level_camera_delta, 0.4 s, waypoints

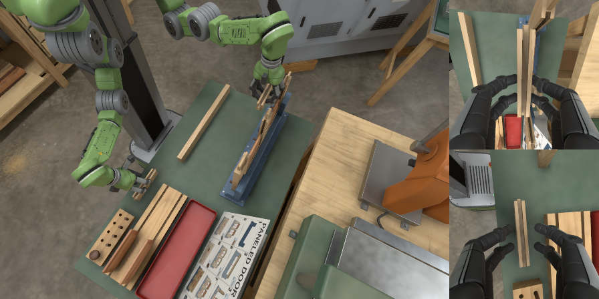R -327 906 279, 30 94 18, 84 -17 -51, 34, tips 18 -25 146, 18 25 146, -18 25 146, -18 -26 146. L 151 658 521, 6 100 -3, 89 -7 -45, 15, tips 18 15 145, 18 -16 145, -18 -16 145, -18 15 145. Base. Camera 972, 1 91 42, 100 -1 0

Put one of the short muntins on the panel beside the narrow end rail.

R500500500500500500501t500500500i500500500m500500500r500500500 L545489506500501500485t501469481i500544470m500544469r500457470 B500500500
